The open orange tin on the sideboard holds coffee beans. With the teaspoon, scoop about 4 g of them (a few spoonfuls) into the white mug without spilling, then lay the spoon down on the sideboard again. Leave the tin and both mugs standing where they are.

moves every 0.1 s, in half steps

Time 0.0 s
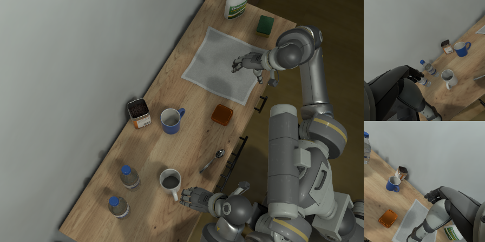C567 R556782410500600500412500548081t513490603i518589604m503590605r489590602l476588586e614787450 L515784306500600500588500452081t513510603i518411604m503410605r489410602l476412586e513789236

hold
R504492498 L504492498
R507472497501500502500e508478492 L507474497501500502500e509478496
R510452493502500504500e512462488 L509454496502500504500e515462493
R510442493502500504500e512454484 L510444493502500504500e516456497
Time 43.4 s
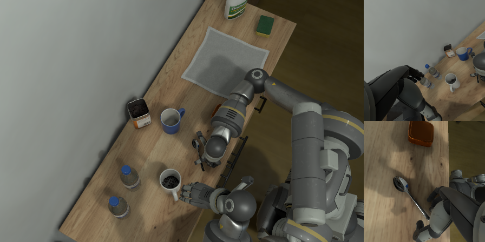C567 R520861358442578477570563535033t513511590i512577593m506537563r491534555l482533550e571813422 L515770306500600500588500452081t513510603i518411604m503410605r489410602l476412586e517777236

R503452501i498507500
R502430499i501491500
R510420498i502484500
R523416492i502485499
R536418486
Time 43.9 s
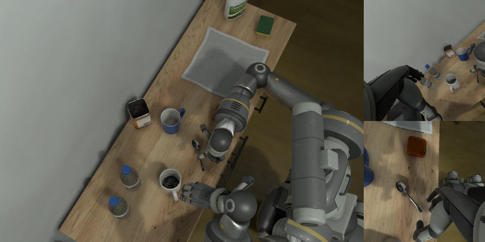C567 R522845357440577477569564534031t513511590i512573592m506537563r491534555l482533550e570804423 L515769306500600500588500452081t513510603i518411604m503410605r489410602l476412586e517776236

R542422481e501438502
R540436482e503430503
R532454488e504448500
R519476494
R505490498
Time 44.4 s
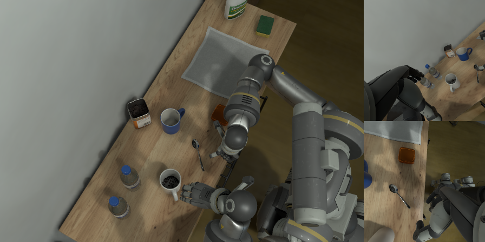C567 R531827354440577477569564534028t513511590i513568592m506537563r491534555l482533550e571791423 L515769306500600500588500452081t513510603i518411604m503410605r489410602l476412586e517776236

hold
hold
hold
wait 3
R500504500
hold
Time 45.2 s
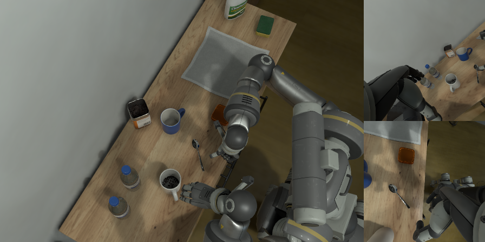C567 R532827353440577477569564534028t513511590i513568592m506537563r491534555l482533550e571791423 L515769306500600500588500452081t513510603i518411604m503410605r489410602l476412586e517776236

hold
R498500501
hold
R500500500
hold
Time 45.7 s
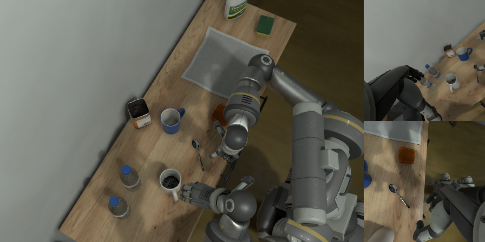C567 R531827353440577477569564534028t513511590i513568592m506537563r491534555l482533550e571791423 L515769306500600500588500452081t513510603i518411604m503410605r489410602l476412586e517776236

hold
hold
hold
hold
hold
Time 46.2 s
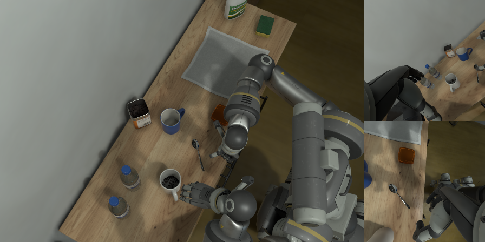C567 R531827353440577477569564534028t513511590i513568592m506537563r491534555l482533550e571791423 L515769306500600500588500452081t513510603i518411604m503410605r489410602l476412586e517776236

done
